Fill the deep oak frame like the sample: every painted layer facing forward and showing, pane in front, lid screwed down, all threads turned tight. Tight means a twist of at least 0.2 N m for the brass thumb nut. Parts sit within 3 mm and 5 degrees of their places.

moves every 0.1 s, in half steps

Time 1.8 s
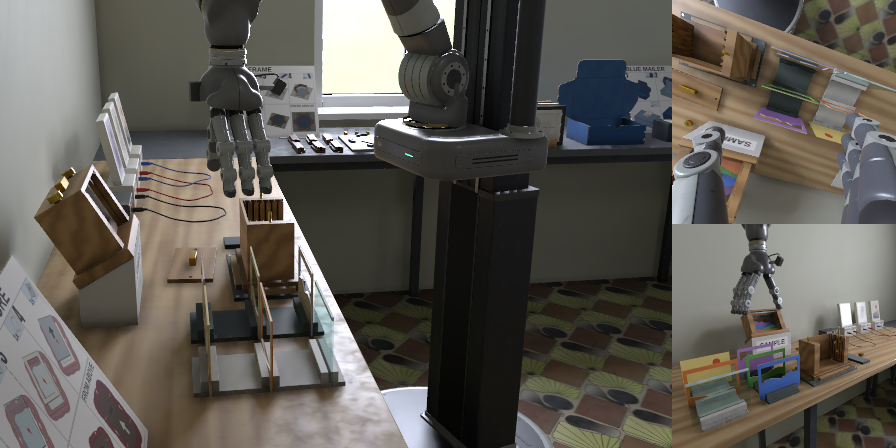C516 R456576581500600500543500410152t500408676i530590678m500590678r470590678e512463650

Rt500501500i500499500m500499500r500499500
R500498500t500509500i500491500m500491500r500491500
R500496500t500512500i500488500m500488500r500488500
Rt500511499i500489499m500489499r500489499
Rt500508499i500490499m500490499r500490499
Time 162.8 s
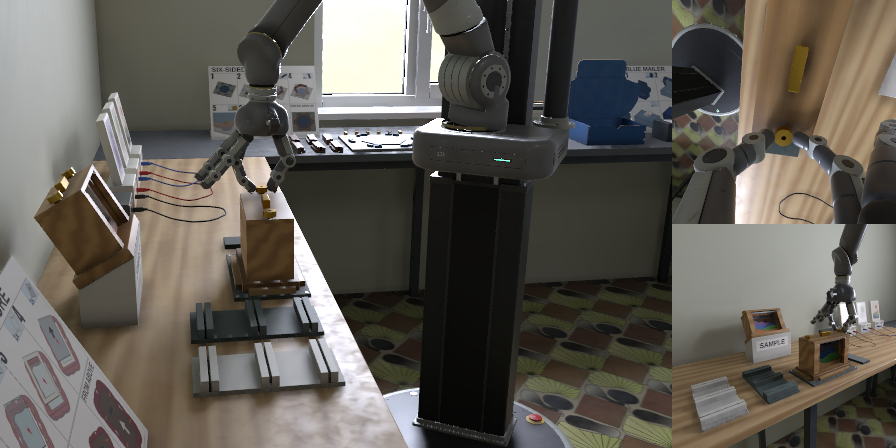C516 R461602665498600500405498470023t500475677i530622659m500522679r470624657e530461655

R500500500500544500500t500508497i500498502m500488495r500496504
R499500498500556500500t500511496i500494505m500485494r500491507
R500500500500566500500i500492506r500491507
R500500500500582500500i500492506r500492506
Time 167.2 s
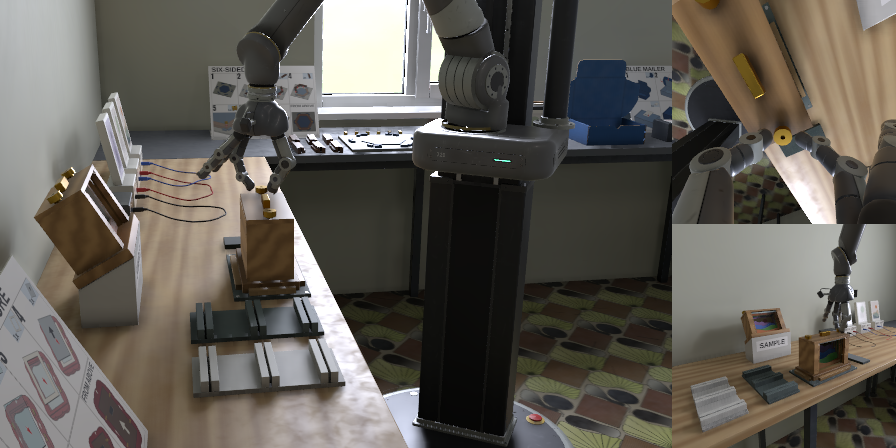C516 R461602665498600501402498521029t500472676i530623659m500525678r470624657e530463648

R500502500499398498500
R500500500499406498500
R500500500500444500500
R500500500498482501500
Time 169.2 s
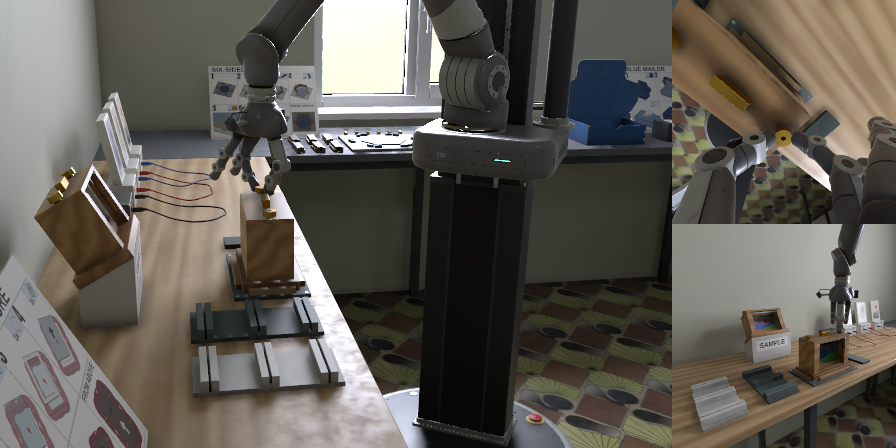C516 R461602665499600501422498563019t500477676i530612667m500520677r470612667e530464645

R500500500500602500500i500492505r500492505
R500500500502602499500i500492505r500492505
R501500502500602500500i500492505r500492505
R501500502500602500500
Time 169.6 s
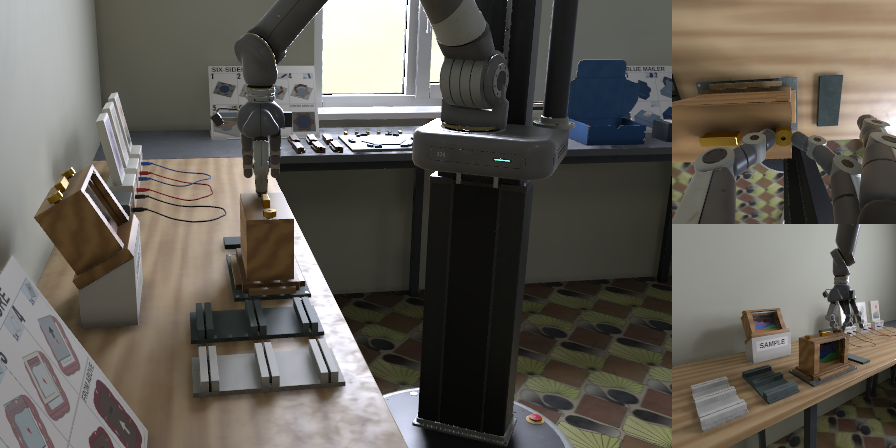C516 R461602665500600501501499600019t500477676i530601674m500519677r470601674e530469633

R501500502500602500500
R501500502502602499500
R501500502502602499500
R501500502500602500500
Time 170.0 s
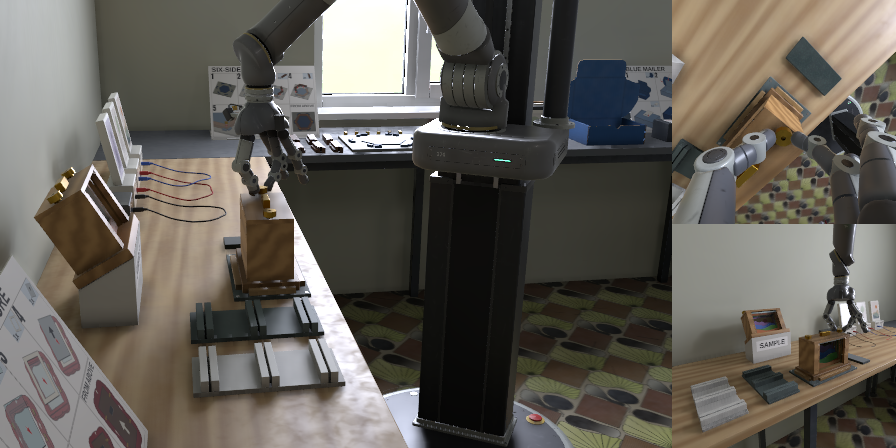C516 R461602665501600501565498576019t500477676i530599675m500519678r470599675e529478620

R501500502500602500500
R501500502500602500500
R501500502500602500500
R501500502499594498500
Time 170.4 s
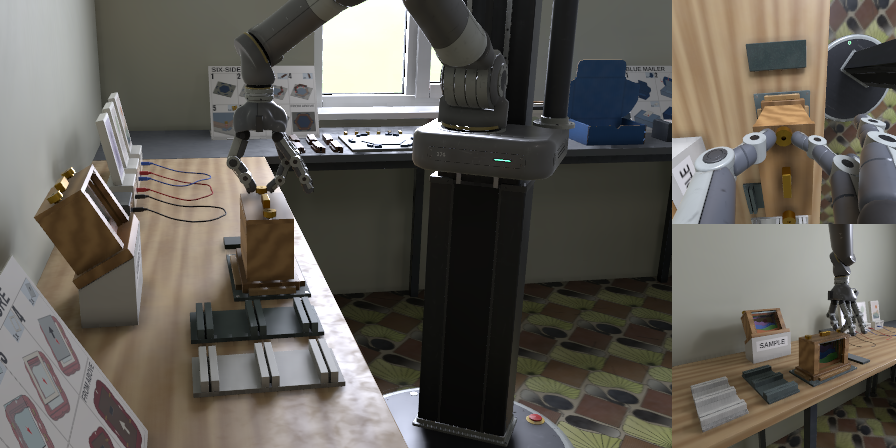C516 R461602665501600500600499498019t500477676i530599675m500520678r470599675e529489609

R501500502499558498500
hold
R502500501
Rt500506498m500490497
Rt500505498m500492497
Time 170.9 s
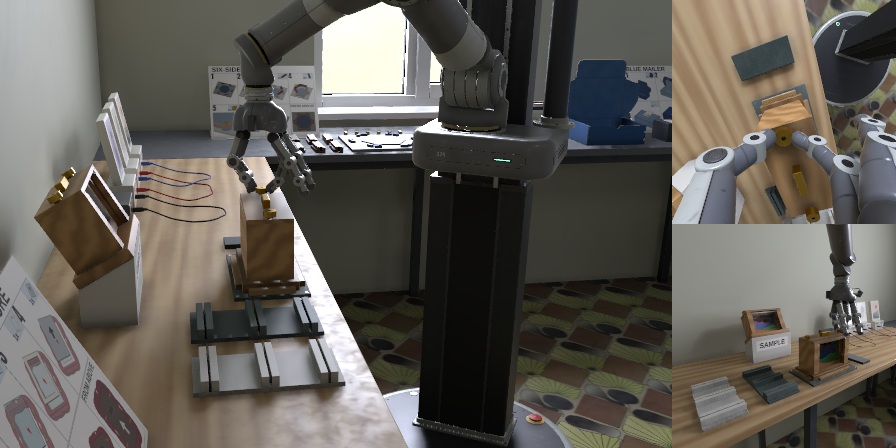C516 R461602665502600499598498482019t500477676i530599675m500520678r470599675e528494606

R502500501500498500500t500502499m500497499
R501498502500492500500t500499500m500501500
R501498502500474500500t500498500m500502500
R500498500500454500500t500497500m500503500
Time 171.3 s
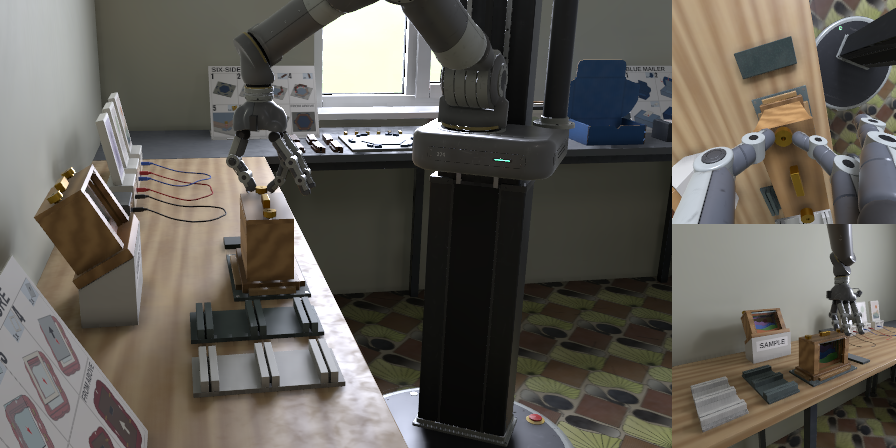C516 R461602665502600499600498492023t500475676i530599675m500521678r470599675e528492607

R502498499500436500500t500497500m500503500
R500498500500420500500m500503500
R500500500500406500500i500512492r500512492
R500500500500396500500i500514492r500514491
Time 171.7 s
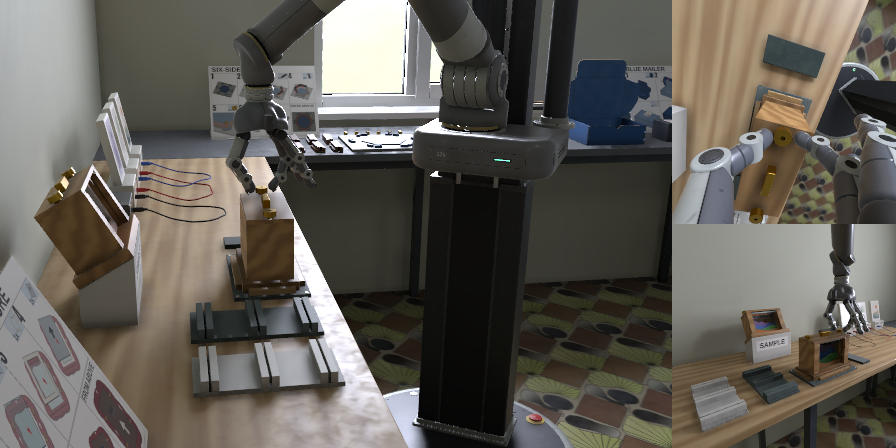C516 R461602665502600500591498541028t500473676i530600675m500524678r470599675e529483615

R501498502501392502500i500515490m500501500r500515490
R500498500501392502500i500513490r500514490
R500498500500394500500i500511491r500511492
R498500501500394500500r500508494
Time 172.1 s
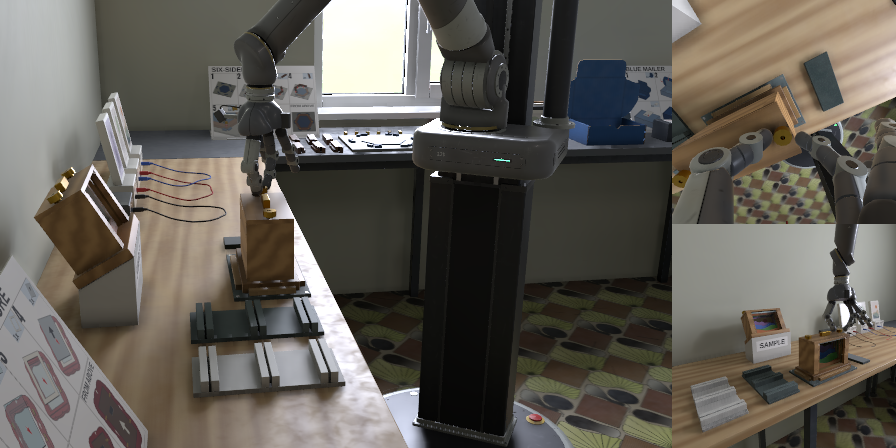C516 R461602665501600502531498595029t500472676i530618663m500525678r470618662e530472628

R498500501500392500500i500505496
R500498500500394500500r500502498
R499498498500394500500
R500498500500394500500
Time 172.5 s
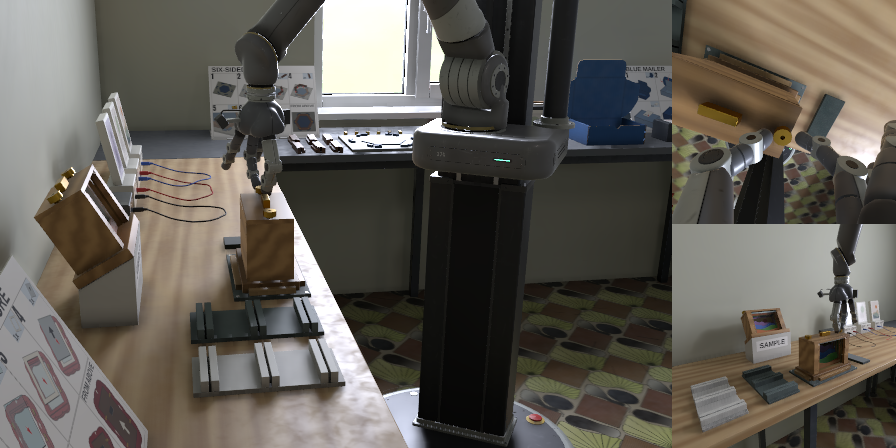C516 R461602665499600502451498587030t500472676i530625657m500525678r470623659e530465640

R500500500500394500500r500503497
R500500500500392500500
R500500500500392500500
R500500500500394500500
